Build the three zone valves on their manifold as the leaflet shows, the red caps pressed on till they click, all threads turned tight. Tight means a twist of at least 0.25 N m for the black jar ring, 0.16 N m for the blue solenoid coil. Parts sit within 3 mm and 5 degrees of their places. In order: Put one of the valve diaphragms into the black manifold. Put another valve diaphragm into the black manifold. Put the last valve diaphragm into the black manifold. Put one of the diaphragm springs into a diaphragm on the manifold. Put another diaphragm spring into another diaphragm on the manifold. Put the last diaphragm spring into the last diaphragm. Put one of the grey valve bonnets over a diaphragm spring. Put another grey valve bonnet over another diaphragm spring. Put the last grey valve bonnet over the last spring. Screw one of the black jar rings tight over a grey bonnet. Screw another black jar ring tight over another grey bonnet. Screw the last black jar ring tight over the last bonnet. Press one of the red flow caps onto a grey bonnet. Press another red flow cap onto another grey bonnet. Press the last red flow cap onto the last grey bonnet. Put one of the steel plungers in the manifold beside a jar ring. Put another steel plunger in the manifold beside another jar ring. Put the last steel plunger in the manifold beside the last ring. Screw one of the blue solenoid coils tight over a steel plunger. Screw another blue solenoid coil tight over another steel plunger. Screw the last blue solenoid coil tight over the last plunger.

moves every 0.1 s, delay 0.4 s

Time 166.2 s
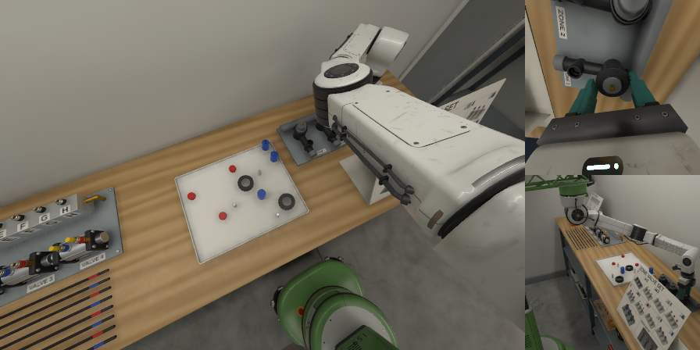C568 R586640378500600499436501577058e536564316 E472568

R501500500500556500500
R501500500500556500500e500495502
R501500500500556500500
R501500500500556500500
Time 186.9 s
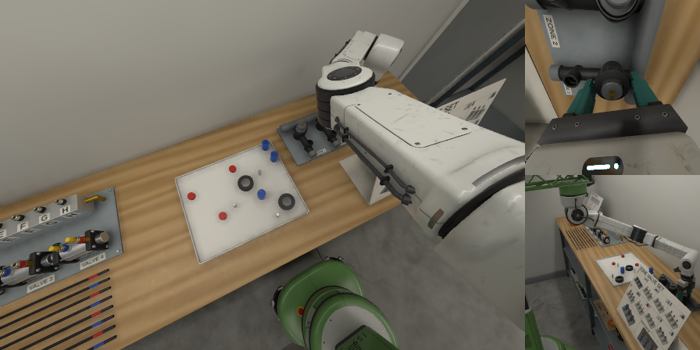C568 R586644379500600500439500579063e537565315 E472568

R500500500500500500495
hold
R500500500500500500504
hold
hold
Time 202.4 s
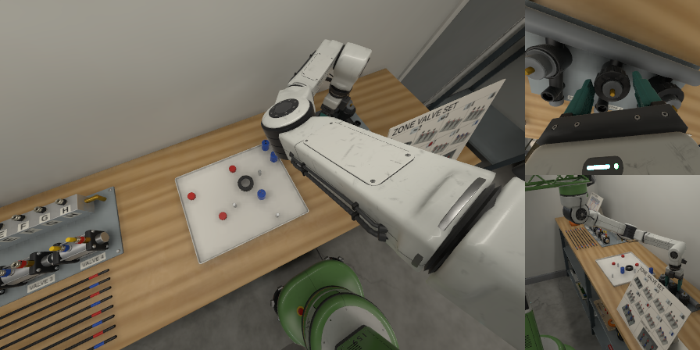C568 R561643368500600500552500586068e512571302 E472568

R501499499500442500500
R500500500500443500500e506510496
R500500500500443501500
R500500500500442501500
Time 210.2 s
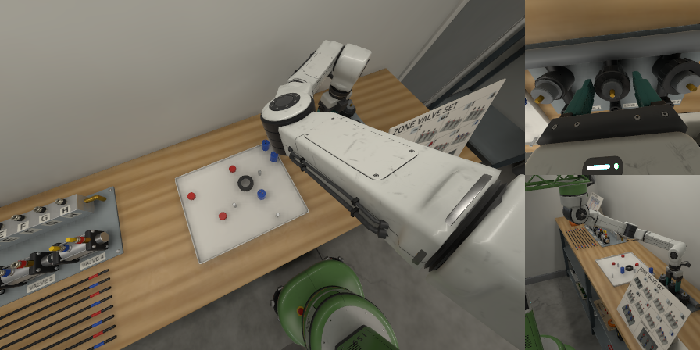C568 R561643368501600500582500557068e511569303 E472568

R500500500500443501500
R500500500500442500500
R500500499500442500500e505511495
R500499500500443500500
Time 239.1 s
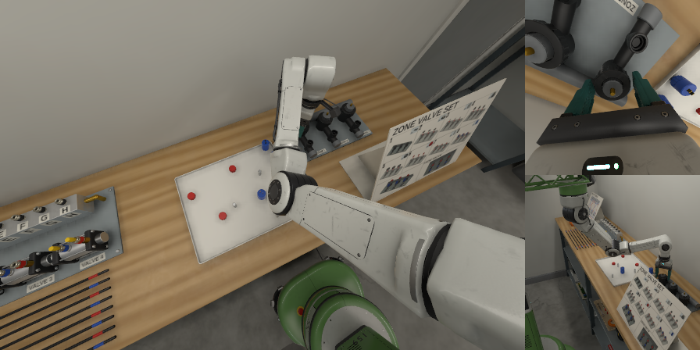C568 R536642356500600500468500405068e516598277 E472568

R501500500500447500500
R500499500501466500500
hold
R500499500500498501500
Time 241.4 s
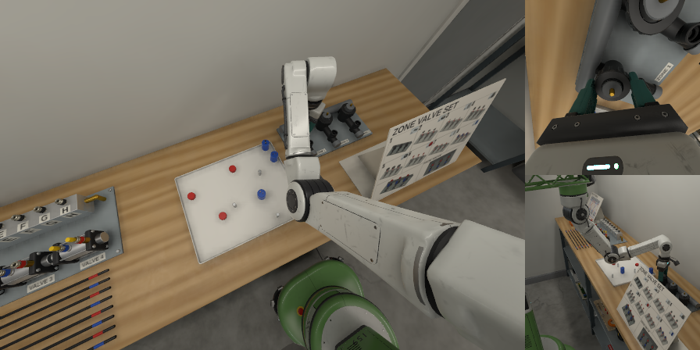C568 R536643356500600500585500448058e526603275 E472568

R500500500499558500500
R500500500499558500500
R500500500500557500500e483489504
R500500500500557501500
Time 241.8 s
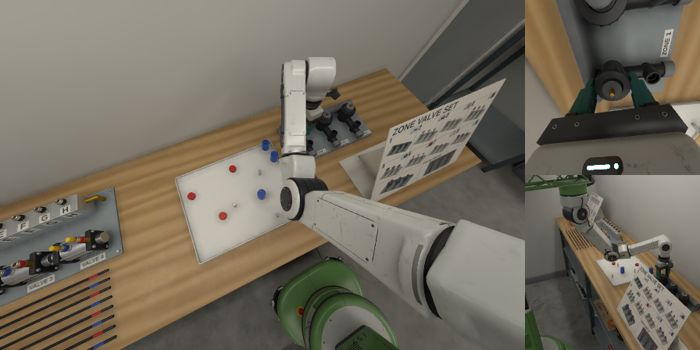C568 R536643356500600500538500408058e522601275 E472568

R500500500500558501500
R500500500500558500500
R500500500500558501500e483486506
R500500500500557501500
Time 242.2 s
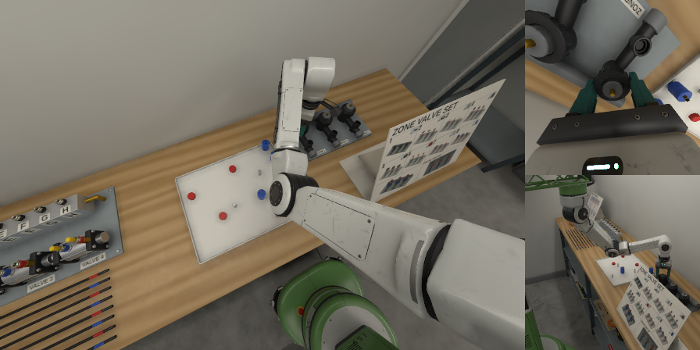C568 R536643356500600500458500409058e516598276 E472568

R500500500500557501500
R500500500500558501500
R500500500500558501500e485483507
R500500500500558501500
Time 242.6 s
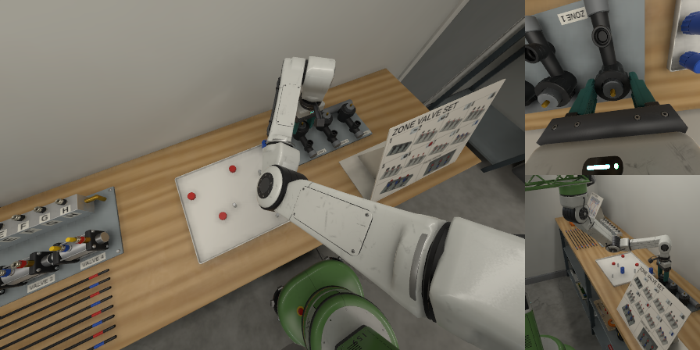C568 R536643356500600500404501471058e509593278 E472568

R500500500500558501500
R500500500500557501500
R500500500500557501500
R500500500500558501500
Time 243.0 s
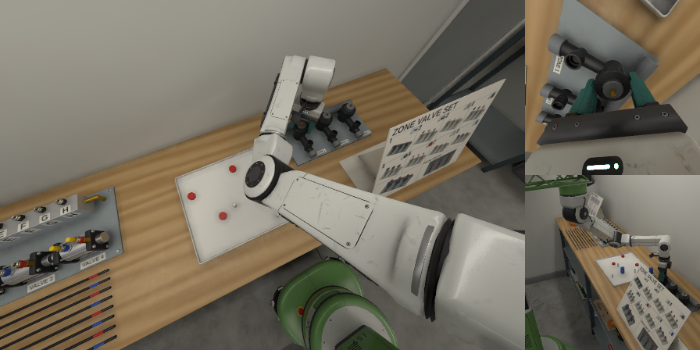C568 R536643356501600500414500551058e503587280 E472568

R500500500500558501500e489482507
R500500500500558500500
R500500500500557500500
R500500500501557500500
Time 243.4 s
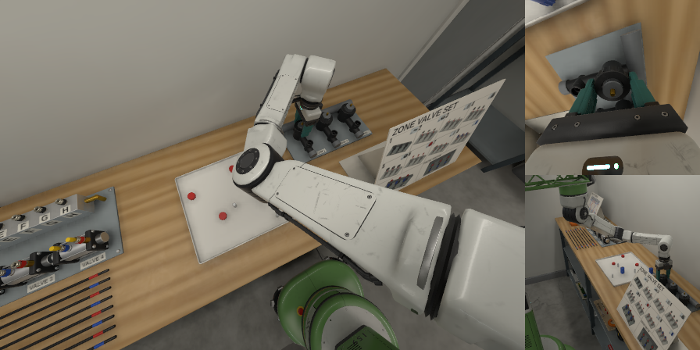C568 R536643356500600500480500598058e498580283 E472568

R500500500500558500500
R500500500500558500500e494484507
R500500500500558500500
R500500500500554500510
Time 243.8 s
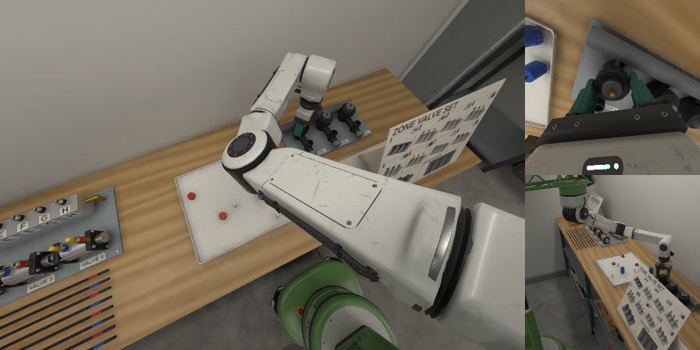C568 R536643356500600500559500581058e494574286 E472568

R500500500500534500500
R500500500500513500500
hold
hold
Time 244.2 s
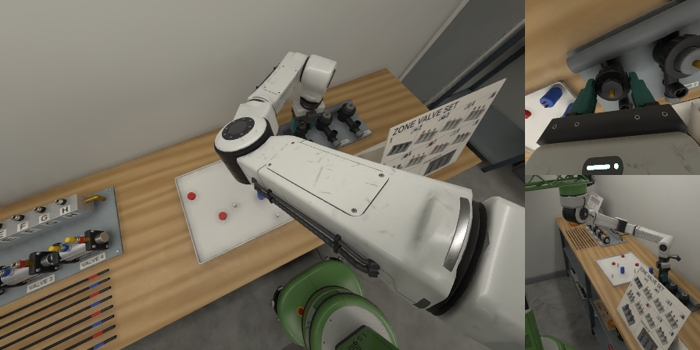C568 R536643356500600500599500511058e492567289 E472568

hold
hold
hold
R500499500500477500500
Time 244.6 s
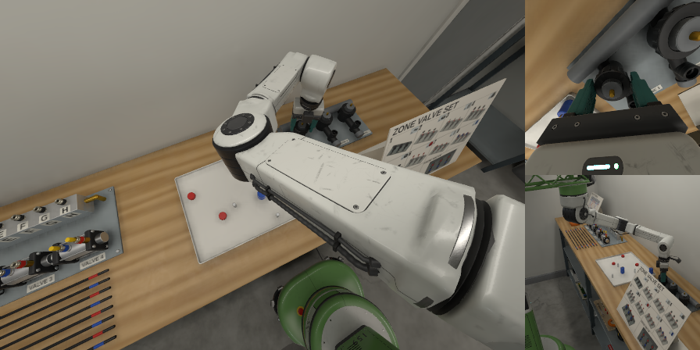C568 R536643356500600500600500490066e492566289 E472568

R500499500500454500500e502508495
R500500499500443500500
R500500500500443500500
R500500500500443500500
R500499500500442501500
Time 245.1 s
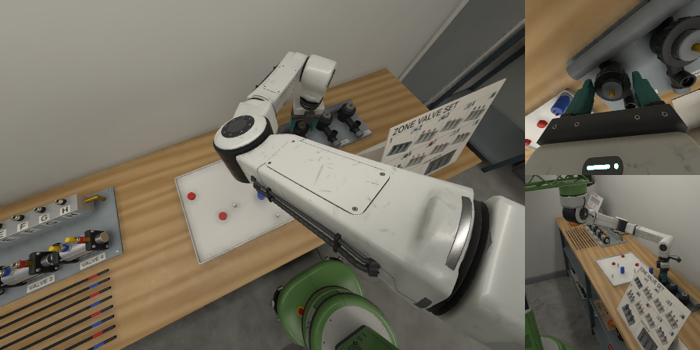C568 R536643356500600500599500512068e492567289 E472568

R501500500500442501500e506513495
R501500500501443500500
R500500500501443500500
R500500499500442500500
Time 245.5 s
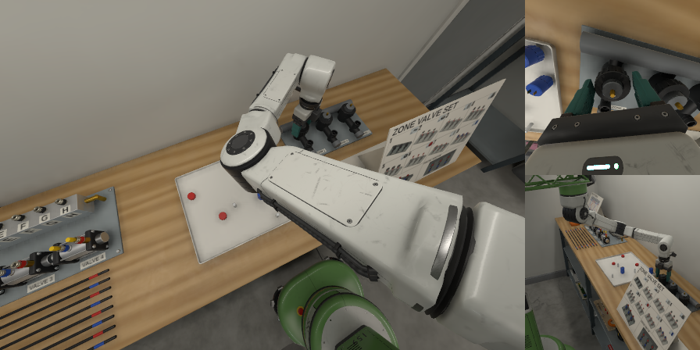C568 R536643356501600500558500581068e494572286 E472568

R500500500499442500500e510513495
R500499500500443500500
R500499500500443500500
R501500499500442500500
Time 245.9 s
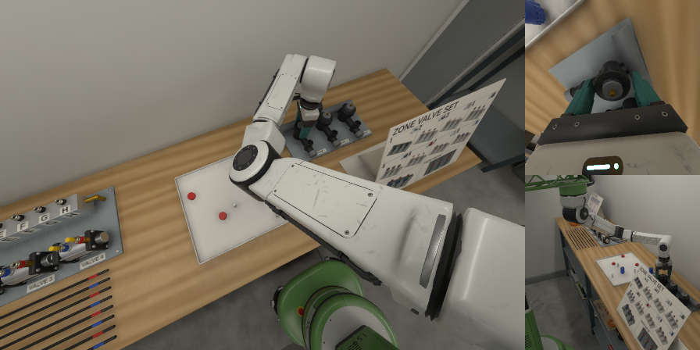C568 R536643356500600500479500598068e497579283 E472568

R501500500500442500500e512514496
R500500500500443500500
R500500500500443500500
R500500500500442500500
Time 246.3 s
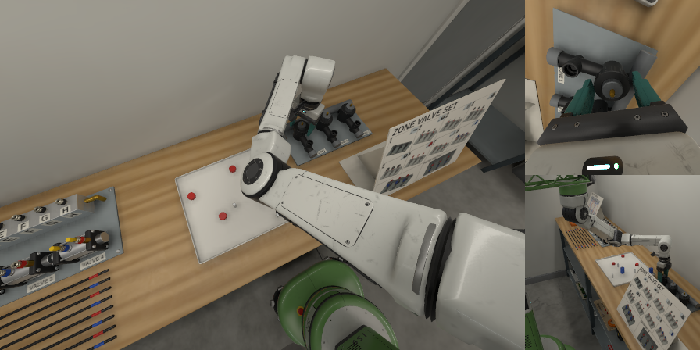C568 R536643356501600500414500550068e501585281 E472568

R500500500500442500500
R500499500500443500500e515511497
R500499500500443501500
R500500500500443501500
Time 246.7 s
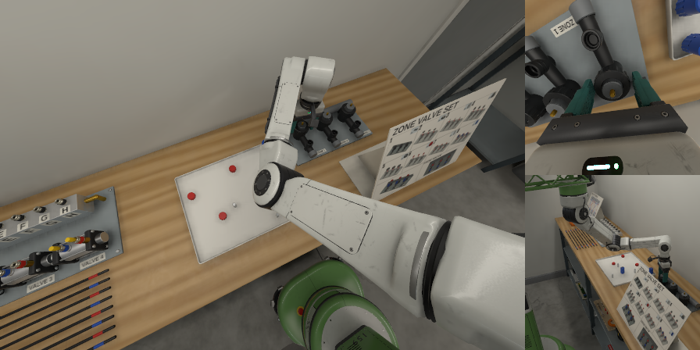C568 R536643356500600500405500470068e507591278 E472568

R501500499500442500500e515510497
R501500500500442500500
R500499500500443500500
R500500500501443500500
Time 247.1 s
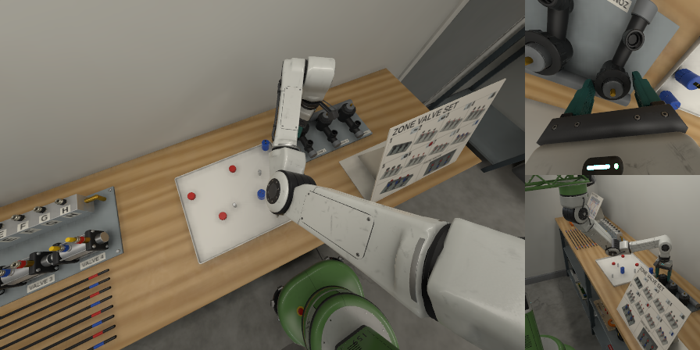C568 R536643356500600500458500409068e514596277 E472568

R500500500501443500500e514507497
R501500500500446500500
R500499500500465500500
hold
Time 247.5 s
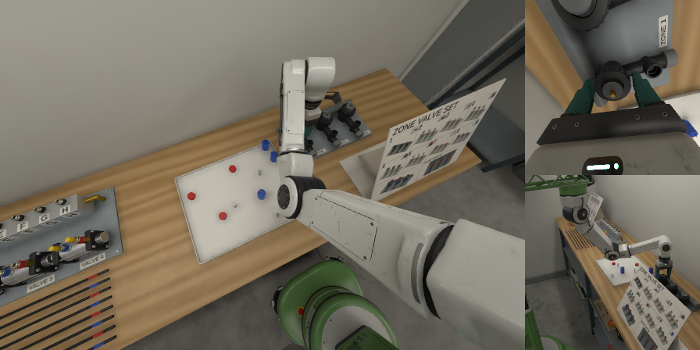C568 R536643356500600500539499408068e521600276 E472568

hold
R500500500500500501460
R500500500500500501460
R500499500500501500460
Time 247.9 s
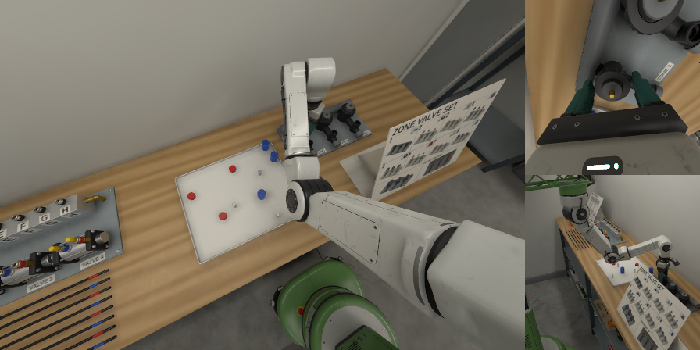C568 R536643356501600500585499448068e526603275 E472568

R500499500500501500460
R500499500500500500460
R500499500500500500490
R500499500500500500490
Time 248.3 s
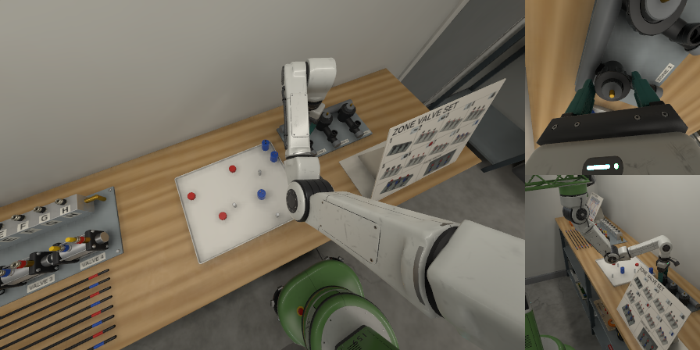C568 R536643356500600500585500448062e526603275 E472568

R500499500500500500490
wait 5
R500500500500523500500
R500500500500546500500e487494501
R500500500500557500500
R500500500500558500500
R500500500500558500500
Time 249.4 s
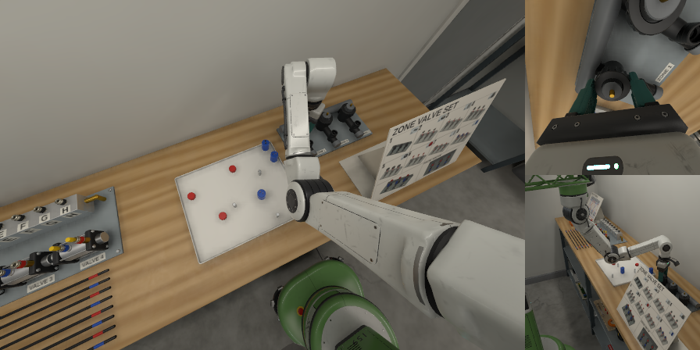C568 R536643356500600500585500448058e526603275 E472568

R500500500500557500500e482490503
R500500500500557500500
R500500500499558500500
R500500500500558501500
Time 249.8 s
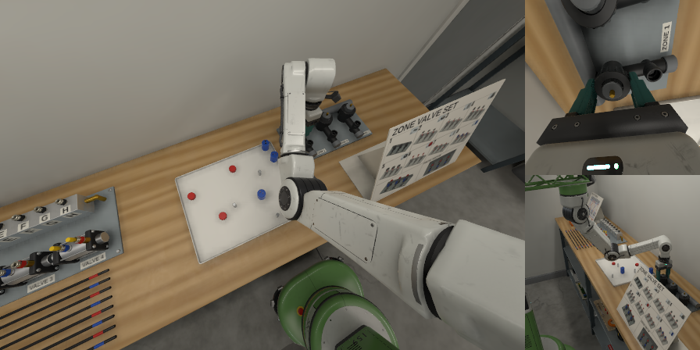C568 R536644356500600500528500404058e521601275 E472568

R500500500500558501500e483487505
R500500500500558501500
R500500500500557501500
R500500500500557501500
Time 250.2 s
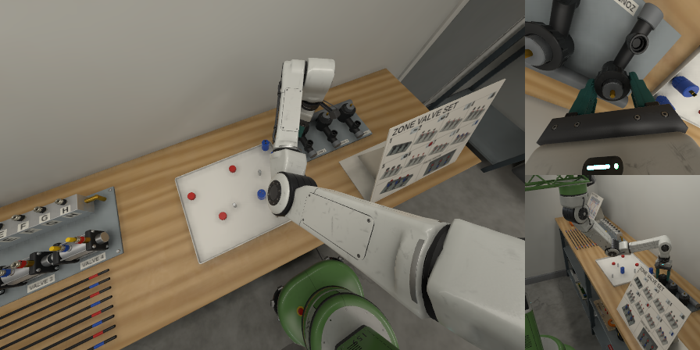C568 R536644356500600500448500414058e514597277 E472568

R500500500500558501500e484483507
R500500500500558501500
R500500500500558501500
R500500500500558501500
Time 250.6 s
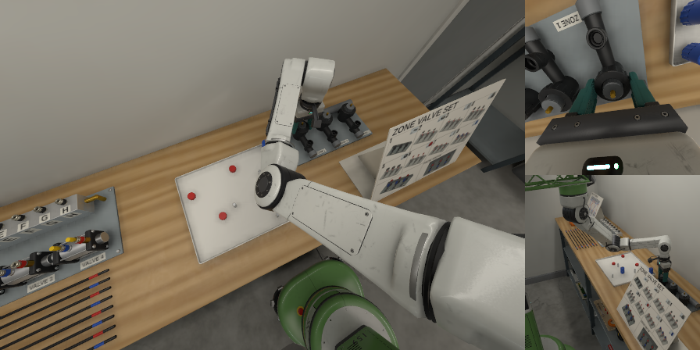C568 R536644356501600500402501481058e507591278 E472568

R500500500500557501500
R500500500500557501500e489483507
R500500500500558501500
R500500500500558500500
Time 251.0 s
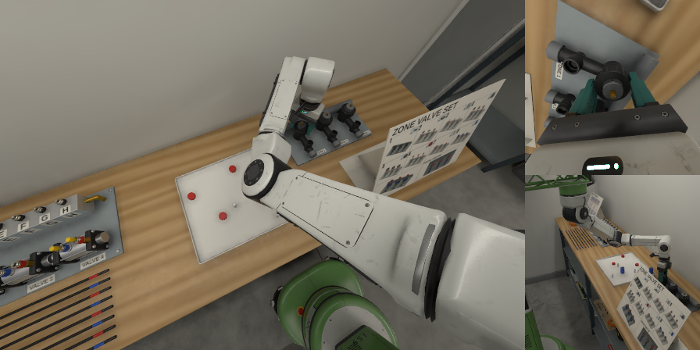C568 R536644356501600500420501560058e501585281 E472568

R500500500500558500500
R500500500500557500500e492484507
R500500500500557500500
R500500500500558500500
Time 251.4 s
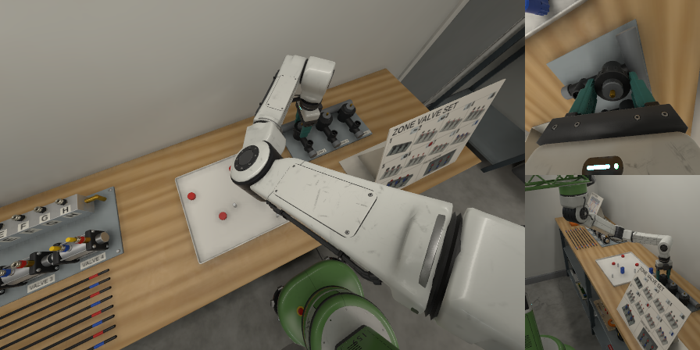C568 R536644356500600500490500600058e497578284 E472568

R500500500500558500500
R500500500500558500500
R500500500500554500510e495486506
R500500500500534500500
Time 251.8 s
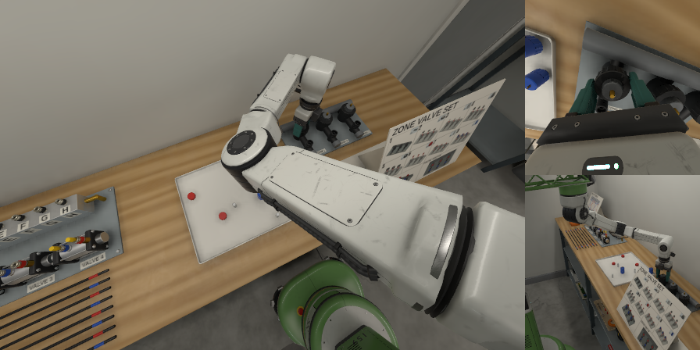C568 R536644356500600500567500575058e494572287 E472568

R500500500500513500500
hold
hold
hold
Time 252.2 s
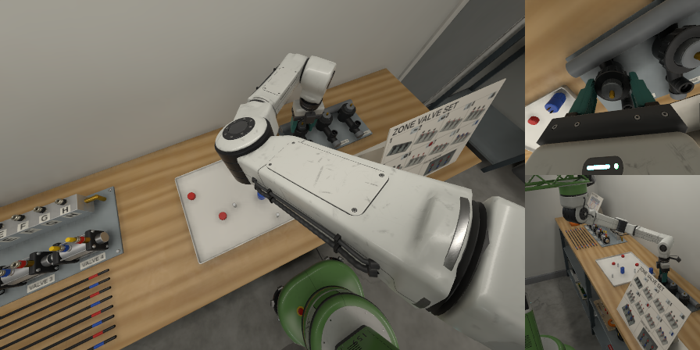C568 R536644356500600500600500502058e492567289 E472568

hold
hold
R500499499500478500500
R500499499500455500500
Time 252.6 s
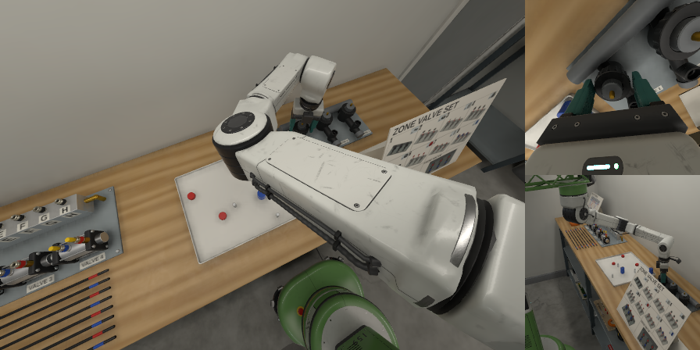C568 R536644356500600500600500490068e492565290 E472568

R500500500500445500500
R500500500500444500500e504511494
R500500500500444500500
R500500500501444500500
R501500500500444500500
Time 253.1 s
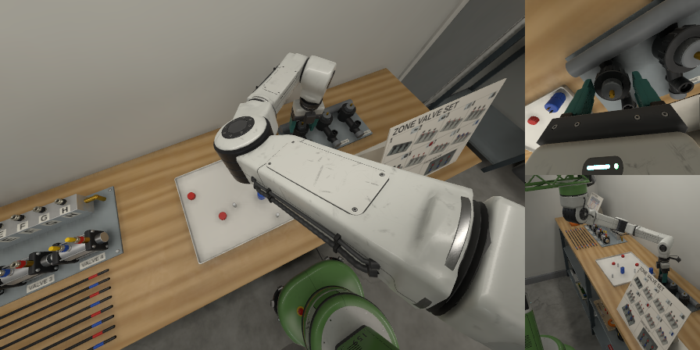C568 R536644356500600500598500521068e492568288 E472568

R500499500500444500500
R500499500500444501500e507512496
R500500500500444501500
R501500500500444500500
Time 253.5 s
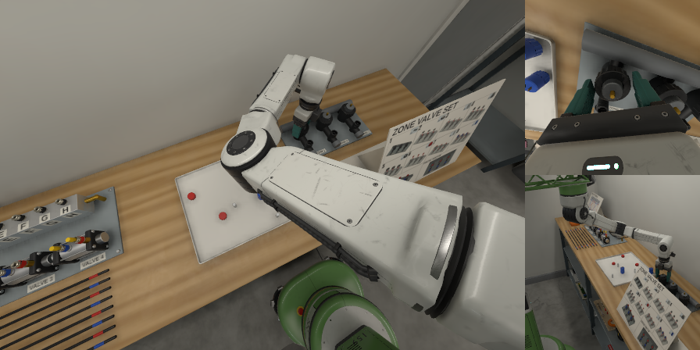C568 R536644356501600500552500585068e494574286 E472568

R501500499500444500500
R500500500500444500500e510514494
R500500500500445500500
R500500500500445500500
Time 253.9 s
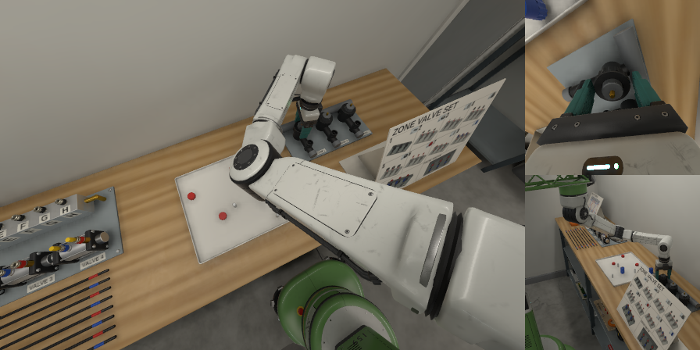C568 R536644356500600500474500597068e497579283 E472568

R500499500500444500500
R500499500500444501500e513513495
R500500500500444501500
R500500500500444500500
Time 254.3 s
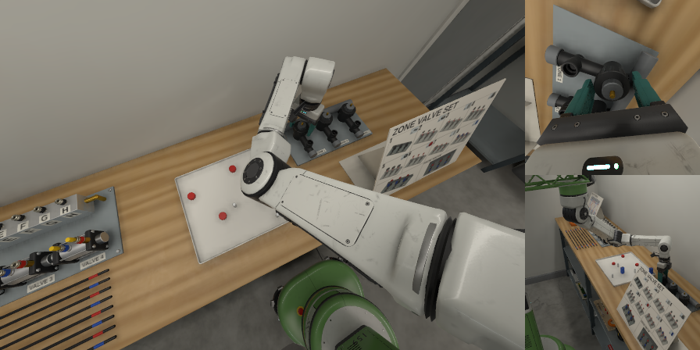C568 R536644356500600500412500548068e502586280 E472568

R501500500500444500500e514512495
R500500500500444500500
R500499500500445500500
R500500500501445500500
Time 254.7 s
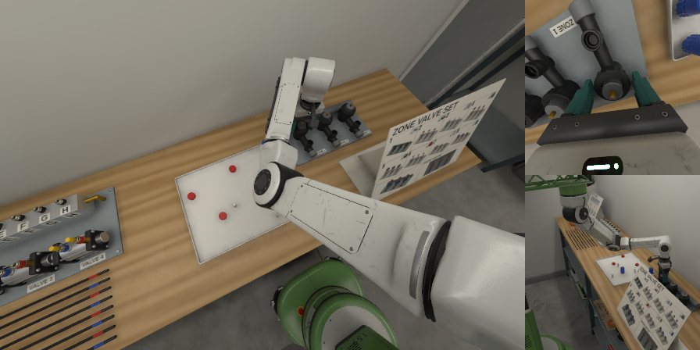C568 R536644356500600500405500470068e508592278 E472568

R501500499501444501500e515509497
R500500499500444500500
R500499500500444500500
R500500500500444500500
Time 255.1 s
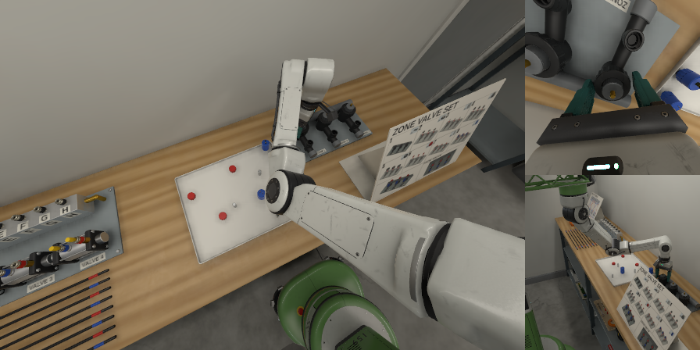C568 R536644356500600500456500410068e514597277 E472568

R501500500500448500500
R500500500500467500500e506503499
hold
R499499500500498501500
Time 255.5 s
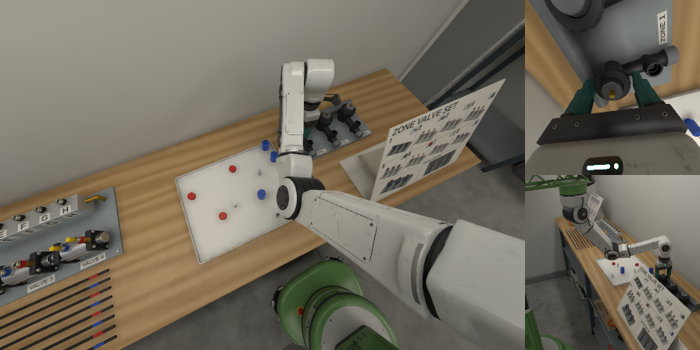C568 R536644356500600500525500403068e521601275 E472568

R501499500500500500495
hold
R500500500500500500495
hold
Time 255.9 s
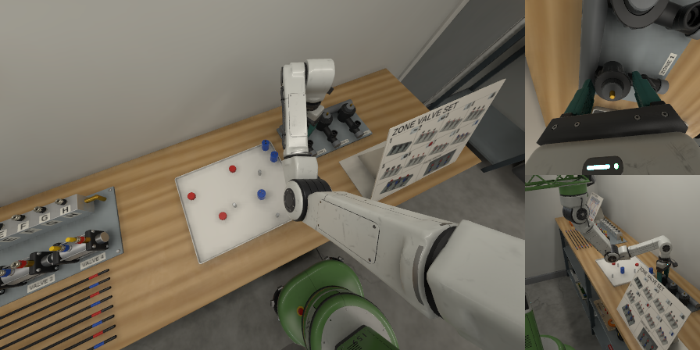C568 R536644356500600500575500434068e524602275 E472568

hold
R500500500500500500495
hold
R500500500500500500495
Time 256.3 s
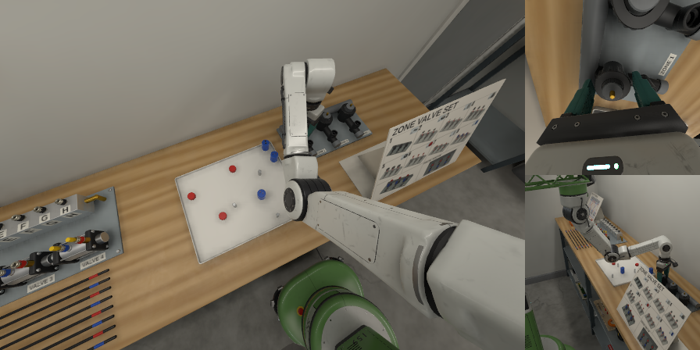C568 R536644356500600500576500435068e524602275 E472568

hold
hold
R500499500501500500495
hold
R500499500500500500495
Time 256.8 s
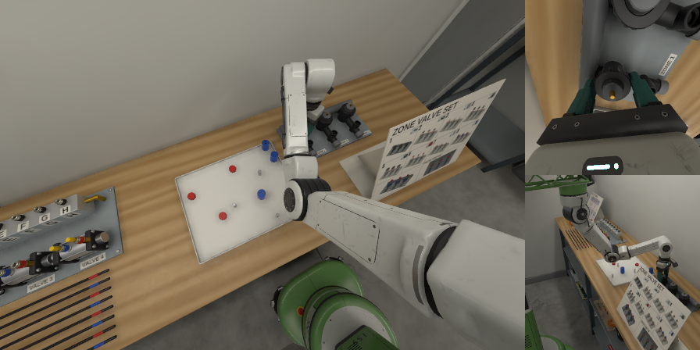C568 R536644356500600500576500435062e524602275 E472568

hold
R500499500500500500504
hold
hold
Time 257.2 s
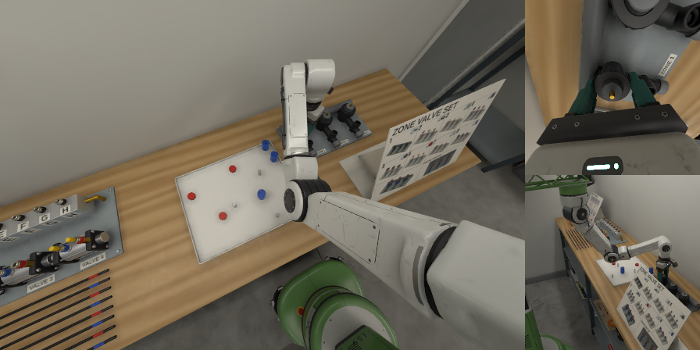C568 R536644356500600500576500435059e524602275 E472568

R500499500500522500500
R500499500500545500500
R500499500500555500500e484493502
R500499500500555501500
R500499500500555501500
R500499500500556500500
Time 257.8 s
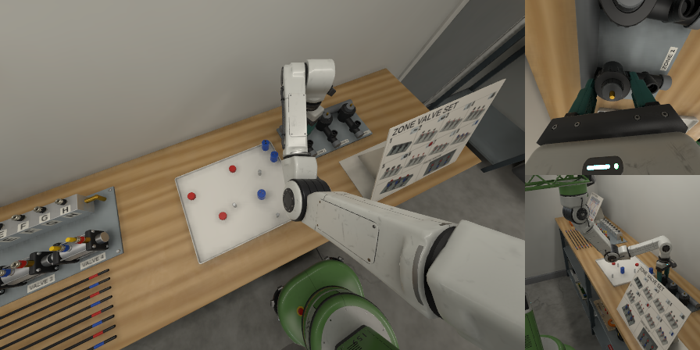C568 R536644356500600500561500420058e524602275 E472568

R500499500500556500500e483488503
R500500500500555500500
R500500500500555500500
R500500500500555500500
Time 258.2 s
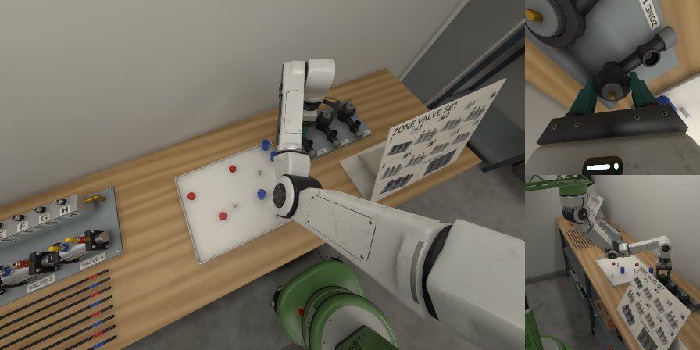C568 R536644356500600500485500401059e518599276 E472568

R500500500500556500500e483486506
R500500500500556500500
R500500500500555500500
R500500500500555501500
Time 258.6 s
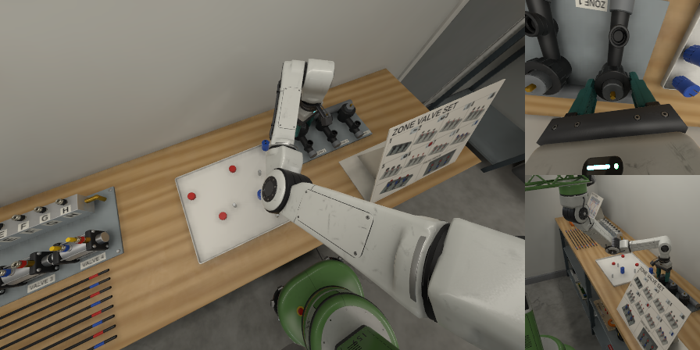C568 R536645356500600500419500442058e511595277 E472568

R500500500500555501500
R500500500500556501500e486483507
R500500500500556501500
R500500500500555501500
